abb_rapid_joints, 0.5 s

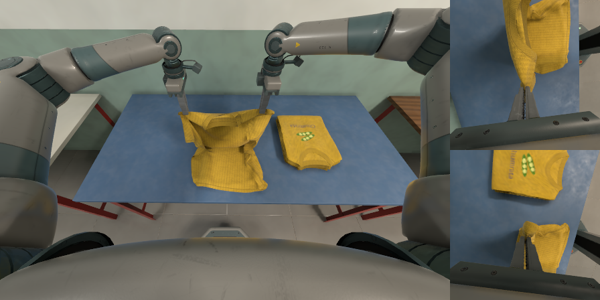R joints 104 31 -109 95 -79 77 -29, 638 -161 270, 0 -1 -100, -100 0 0, 5. L joints 88 34 -87 95 89 -92 -28, 639 175 260, 0 0 -100, -100 -1 0, 4. Torso joints 803. Base. Head 0 56. Camera 129 0 715, 55 0 -83, 0 -100 0
T_ROB_R: MoveAbsJ [104.0,30.9,-109.3,95.4,-79.4,77.5,-28.6], vmax, fine, tool0;
T_ROB_R: g_MoveTo 5.0;
T_ROB_L: MoveAbsJ [88.4,34.1,-86.9,95.4,88.7,-92.5,-28.5], vmax, fine, tool0;
T_ROB_L: g_MoveTo 3.8;
Set_torso [802.8];
Set_base [0.0,0.0,0.0];
Set_head [0.0,56.0];

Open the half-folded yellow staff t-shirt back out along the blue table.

T_ROB_R: MoveAbsJ [103.6,28.4,-108.3,87.8,-78.1,79.2,-33.7], vmax, fine, tool0;
T_ROB_R: g_MoveTo 0.0;
T_ROB_L: MoveAbsJ [89.1,31.6,-86.4,88.2,88.6,-93.0,-33.1], vmax, fine, tool0;
T_ROB_L: g_MoveTo 0.0;
Set_head [0.2,56.0];
